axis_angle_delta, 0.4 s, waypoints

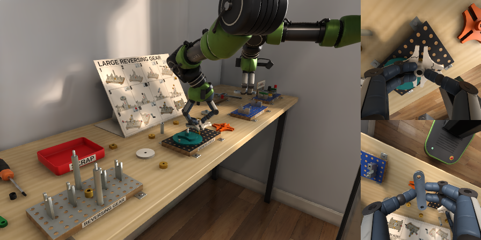R 331 -200 954, 0 0 -100, -48 87 0, 13, tips 0 -16 129, 12 15 130, -12 15 130. L 421 -32 861, 0 0 -100, -71 -70 0, 12, tips 0 14 128, 12 -15 130, -12 -14 131. Base. Camera -19 660 1177, 57 -75 -35, -79 -61 2

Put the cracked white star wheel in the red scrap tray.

right gripper: 0.0; thumb: 0.0 0.6 -0.3; index: 0.0 -0.4 -0.2; middle: 0.0 -0.5 -0.2
left position: 0.0 0.0 7.0; rotation: 0.01 0.01 1.00 26.1; gripper: 0.0; thumb: 0.0 -0.3 -0.2; index: 0.0 0.4 -0.2; middle: 0.0 0.4 -0.2
base: 0.0 0.0 0.0
